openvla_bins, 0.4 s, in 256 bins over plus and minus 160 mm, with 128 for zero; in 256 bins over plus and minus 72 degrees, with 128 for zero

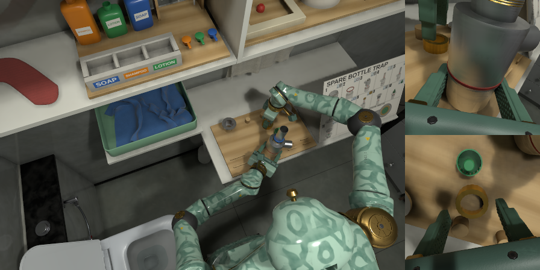R 297 -67 1177, 1 42 91, -57 74 -34, 62. L 299 59 1135, 56 -62 55, 82 52 -25, 61. Base. Camera 1898, -1 -43 -90

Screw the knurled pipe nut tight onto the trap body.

129 137 146 128 128 128 144 128 128 128 128 128 128 120 128 128 128
